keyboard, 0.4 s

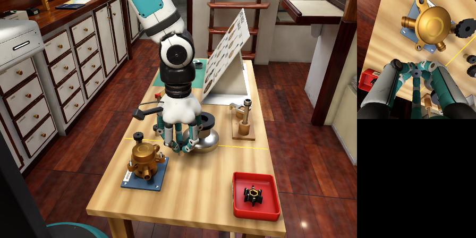R -5 435 534, 1 100 1, 50 -1 86, 22, tips 0 -17 146, 16 -6 147, 11 16 147, -12 17 146, -18 -6 147. Base. Camera 529, -1 56 83, 100 2 0

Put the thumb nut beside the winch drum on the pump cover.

> a31 r33 s9 q43 x15 index 1 1 0 middle 1 0 0 little -1 0 0
